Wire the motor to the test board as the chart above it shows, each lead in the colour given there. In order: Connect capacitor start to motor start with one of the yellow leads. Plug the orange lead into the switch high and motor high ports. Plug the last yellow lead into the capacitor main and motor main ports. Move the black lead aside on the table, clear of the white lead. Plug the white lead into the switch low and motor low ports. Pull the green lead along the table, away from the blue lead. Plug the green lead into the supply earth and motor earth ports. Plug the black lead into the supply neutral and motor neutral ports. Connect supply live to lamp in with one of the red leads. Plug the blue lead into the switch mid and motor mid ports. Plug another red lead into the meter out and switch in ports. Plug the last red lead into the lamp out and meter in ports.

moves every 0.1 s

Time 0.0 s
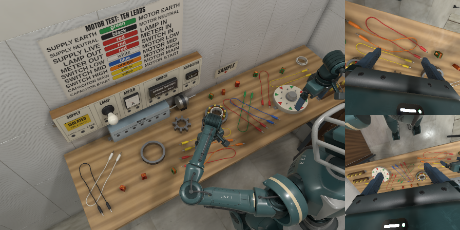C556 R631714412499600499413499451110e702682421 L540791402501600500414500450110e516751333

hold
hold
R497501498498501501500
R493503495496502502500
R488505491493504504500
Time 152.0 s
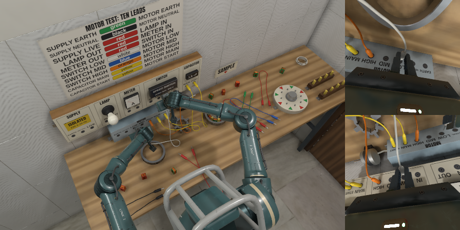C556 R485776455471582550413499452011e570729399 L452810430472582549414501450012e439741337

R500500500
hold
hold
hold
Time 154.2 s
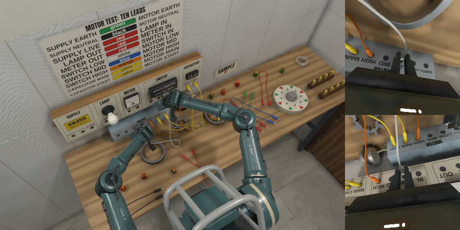C556 R485776457471582550413499451011e570730399 L452810431472582549414501450012e440741338

R499500505 L499501503
R498500505 L498501503
R497499505 L497501504501500500500
R497499505 L497500504
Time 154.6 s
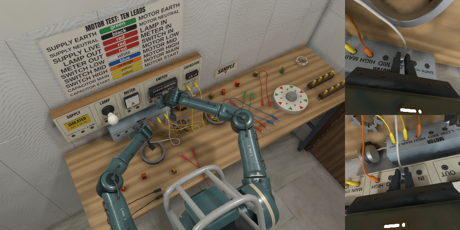C556 R484776459471582550413499451011e568730399 L451811433472582550414501450012e441743338

R498500504 L497500504
R498501504 L498500505
R497500505 L497500505
R497500506 L497501505
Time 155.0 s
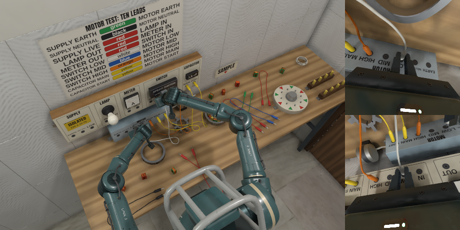C556 R483776461471582550413499451011e566731399 L450811434472582550414501450012e442744339

R497500506 L496501506
R497500507 L496501507
R497500507 L496501506
R497500507 L496501506
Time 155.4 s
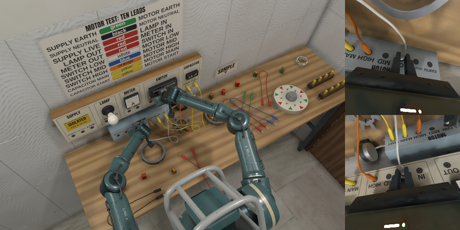C556 R482776462472582549413499451011e564732399 L450811436472582550414501450012e443745339

R496500508 L495501507
R495500509 L494501509
R494500511 L494501510
R494500513 L493501511
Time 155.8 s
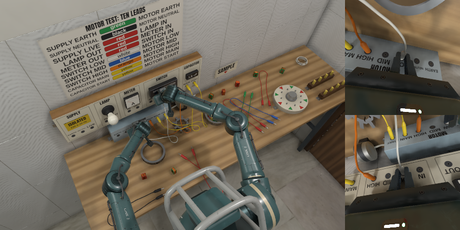C556 R482776463472583549413499451011e562732399 L449811437472583549414501450012e445746340

R499502501500500500500 L499502502500500500500
R500501501502500501500
hold
R499500502
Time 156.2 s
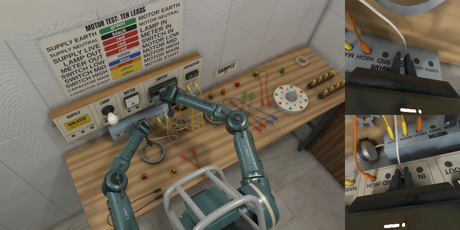C556 R482776463472582550413500451011e562732399 L449811437472583549414501450012e444746340

hold
hold
R500499501501500501500 L499501502501500501500
L499501501
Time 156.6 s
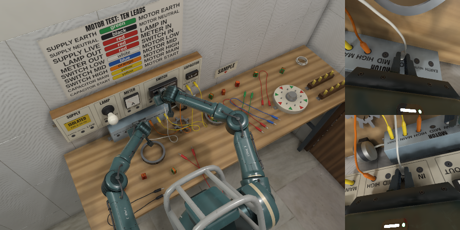C556 R482776463471582550413499451011e563732399 L449811437471582549414500449012e444746340

hold
hold
L500500500
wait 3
R501499500501500500515 L500500500500500500514
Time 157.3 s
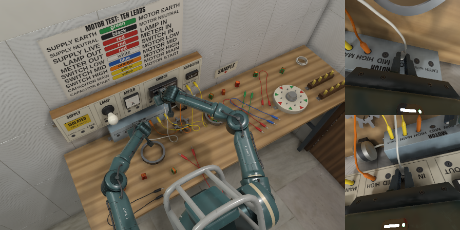C556 R482776463471582550413499451011e563732399 L449811437471582550414500450012e444746340

hold
hold
R500501500
hold
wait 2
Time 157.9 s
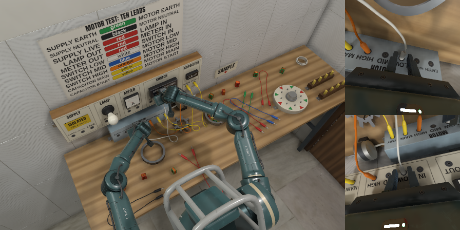C556 R482776463471581551413500451026e564732399 L449811437471582550414500450026e444746340

R502495496 L503493496
R505488492 L506485490
R508478486 L509473482
R510472481 L513466476
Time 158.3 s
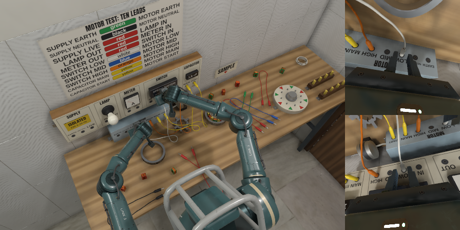C556 R484771460471581551413499451026e567729399 L451805433471582550414500450026e440740338

R514473476 L516464470e483468485
R517479472 L519468466e486467484
R518486468 L521472463499499499500e489470485
R519491466 L523476462498498499500e493475487
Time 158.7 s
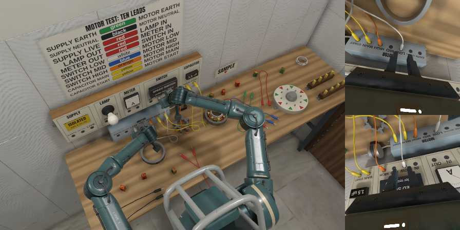C556 R490762448471581551413499451026e578724398 L459790419471582550414501449026e434727331

R519494465498501498500 L527479462497494499500e500479492
R518496465496501497500 L530482463496491498500e508481497
R513497470493500496500 L533484464495488496500e514482501
R507499477489500494500 L535486465494485495500
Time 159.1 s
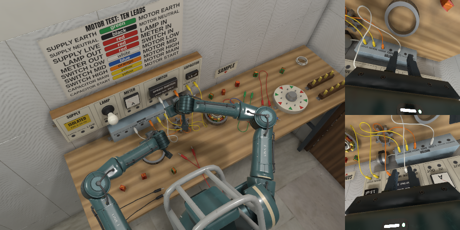C556 R498759434474584547412500452026e586721396 L472782403469585542420501439026e436718329

R501500485487501493500 L535488468494484495500
R497501491487501493500 L534491471494484495500
R496501494488500493500 L532495476494483494500
R495501495488500493500e477496499 L529498482495483494500e521497509
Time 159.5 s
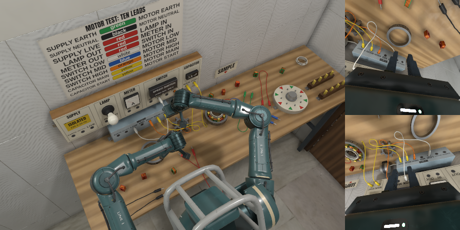C556 R497759429483594530412500452026e579719396 L486778391467590527437501422026e444715332

R494500496487500493500 L526502488495484494500
R494499497487500493500 L524504493496484494500
R495500497488500493500 L522507496496484493500
R495500497489501493500 L520508498497484493500
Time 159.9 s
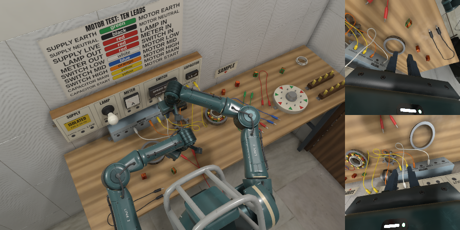C556 R495759427493599512412500452026e568719396 L496779387470595514458500409026e452716336

R495500497490501494500 L517507499498487494500
R496500498492500496500 L513505500499490495500
R498500499496500498500 L507503500499494497500
hold
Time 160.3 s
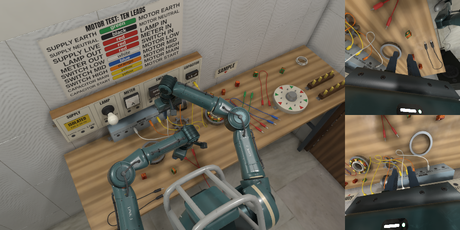C556 R493759426500600500412500453026e560720395 L502781387475597507473500404026e455719338

hold
L500500500
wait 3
R499499500 L499501500
hold
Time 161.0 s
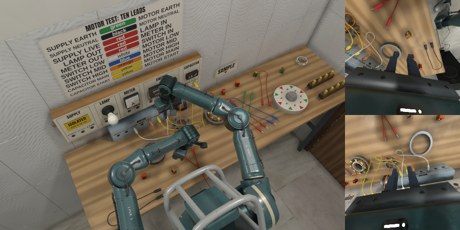C556 R493759426500600501412500453026e560720395 L502782387476597507473500404026e455719338

hold
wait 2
B500498500
B500495500
B500491500
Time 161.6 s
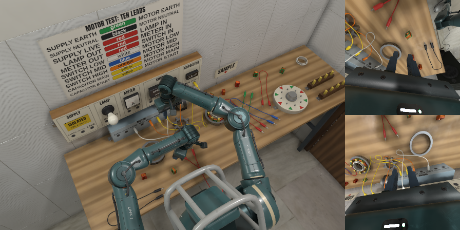C556 R494759427500600501412500453026e560720395 L502782387476597507473500404026e456719339

B500488501
B499486501
B499483501
B499481500
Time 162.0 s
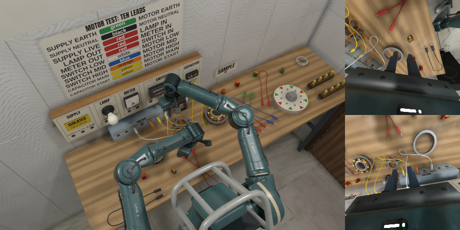C556 R499759429500600501412500452026e565720398 L508782390476597507473500404026e461719341

B500478500
B500475501
B499472501
B499471501
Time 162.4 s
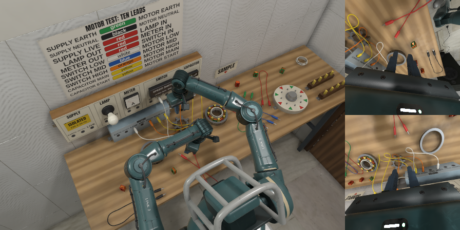C556 R508759434500600501412500452026e575720403 L517782395476597507473500404026e470719346

B499469501
B499467501
B499465501
B499464501
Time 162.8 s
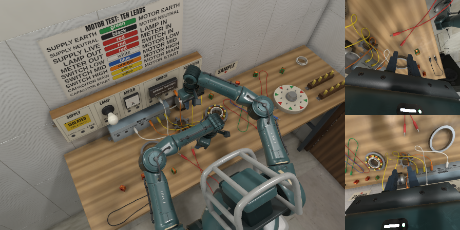C556 R520759441500600501412500452026e587720409 L529782401475597507474500404026e483719352

B499463502
B499461502
B499460501
B499460501
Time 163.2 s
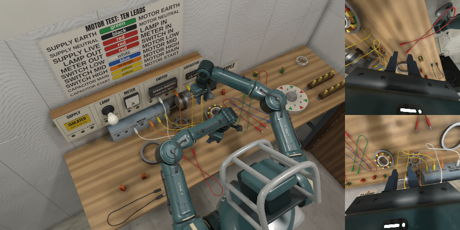C556 R534759448500600501412500452026e601720417 L543782409475597507474500403026e497719360

B499461501
B499460502
B498460502
B498461501
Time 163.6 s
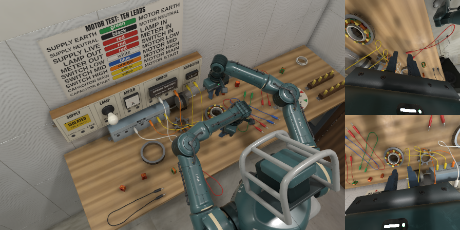C556 R549759456500600501413500451026e616720425 L558782417475597507475500403026e512719367

B499462501
B499462501
B499462502
B499464501
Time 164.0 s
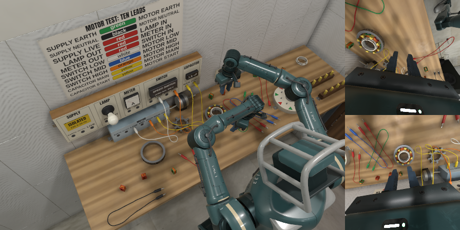C556 R563759464500600501413500451026e630720433 L572782424475597507475500403026e527719375

B499466501
B499468501
B499469501
B499471501
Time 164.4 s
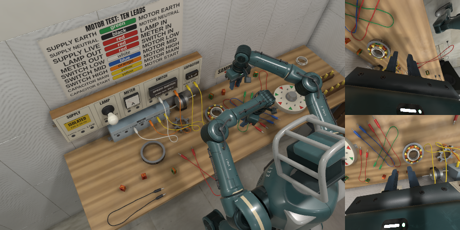C556 R575759470500600501413500451026e642720440 L584782431475597507475500403026e539719381

B499474501
B500477501
B500479501
B499481501
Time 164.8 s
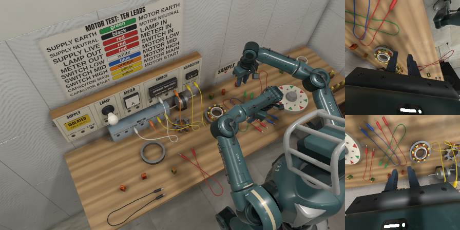C556 R583759474500600501413500450026e651720445 L592782435475597506475500403026e548719386

B499484500
B500487500
B500490500
B500493501
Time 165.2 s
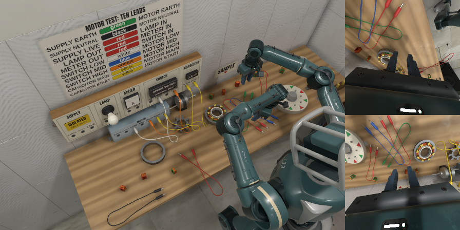C556 R589759478500600501413500450026e656720448 L598782438475597506476500403026e553719389

B500496500
hold
hold
hold
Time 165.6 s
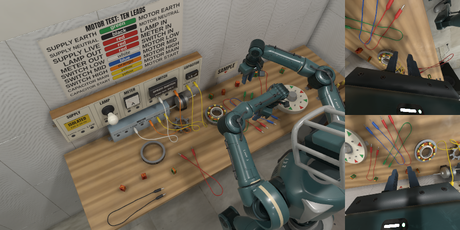C556 R589759478500600501413500450026e657720448 L599782439475597506476500403026e554719389

R499511503500500500474 L499507501
R498523506 L497515502
R497538511 L495524503500501500500
R496546513 L494529504
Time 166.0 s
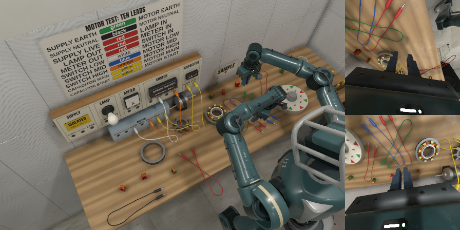C556 R589768481500600501413500450003e656724450 L598788440475597507475500403026e553722390

R495551514499501500500e493524505 L494532504
R495552513e493523503 L493532504
R496552511 L492532503500501501500
R497552508 L492532503
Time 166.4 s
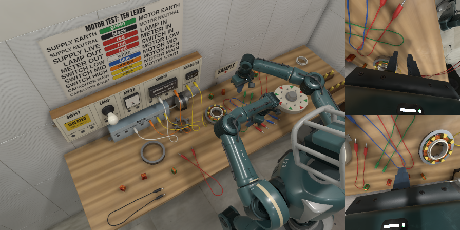C556 R587791486500600500413500451000e653735452 L595801441475597507474500403026e552730392

R498553505 L492532503e498516503
R499552503 L492531502e498514502
R499542501 L493525501e497512501
R500530500 L495518501e498510501
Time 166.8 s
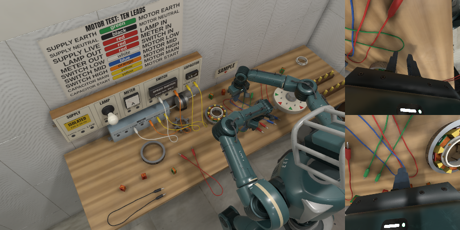C556 R586812488501600500413500451000e651746452 L592814442475597507474500403026e551736393

R500515499 L497509501e500505501
R500505500 Le500501500
hold
hold
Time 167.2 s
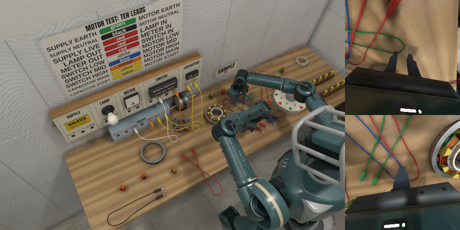C556 R586816488500600500413500451000e651748452 L591817442475597507474500403026e551737393

L500501500500500500488
L501502500
L503503499
L504504499
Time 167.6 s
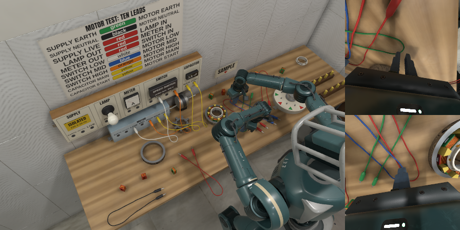C556 R586816488500600500413500451000e651748452 L592817442475597507474500403014e551738393

L503504499
L503504500
L503504500500499499500
L503505499
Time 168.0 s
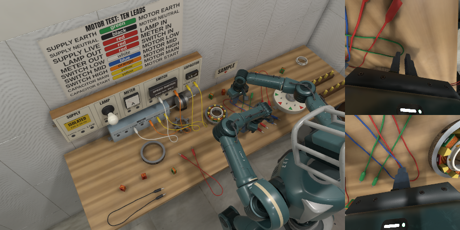C556 R586816488500600500413500451000e651748452 L593819442475597507474500403014e552739394

L502505499
L502505499
L502505500
L502505500
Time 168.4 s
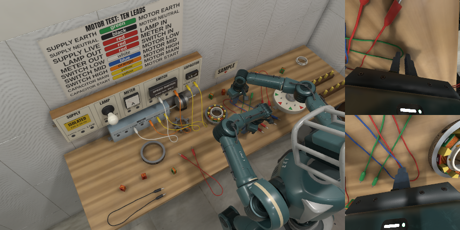C556 R586816488500600500413500451000e651748452 L594821442475597507475500403014e553741394

L501505500
L500505500
L500505500
L500500500
